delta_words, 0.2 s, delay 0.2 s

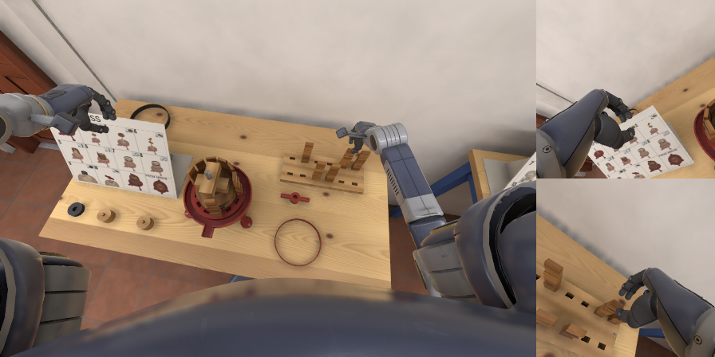R 294 677 438, 0 100 0, 18 0 98, 22, tips 15 28 124, 24 65 126, 7 65 125, -10 41 66, -21 39 60. L -377 436 347, 2 98 17, -12 17 -98, 17, tips 15 -31 124, 23 -62 126, 7 -63 125, -10 -40 66, -21 -40 59. Base. Head -5 65. Camera 844, 0 91 42, 100 0 0

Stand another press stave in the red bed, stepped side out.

R left 1 down 28 tipaway 0 close 8t500506499i499496499m500497499r500500500l500500500 L right 0 open 1t500500500i500500500m500500500r500500500l500500500 B500500500
